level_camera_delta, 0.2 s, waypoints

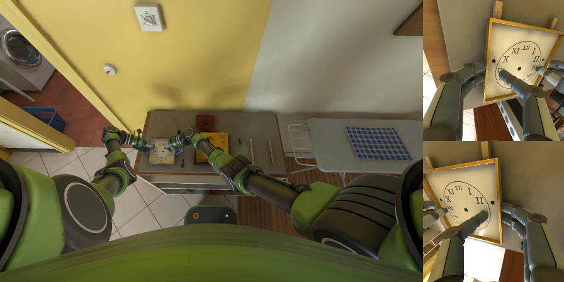R -231 910 394, -34 94 0, 94 34 -1, 22, tips 0 -18 145, 12 21 148, -12 21 148. L -370 905 396, 34 94 0, 94 -34 0, 22, tips 0 18 145, 12 -21 147, -12 -21 148. Base. Head 0 63. Camera 952, 0 89 45, 100 0 0

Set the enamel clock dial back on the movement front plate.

R497473500500500500485t500500500i500488496m500487496 L504476499499499500486t500500500i500511497m500513496 B500500500
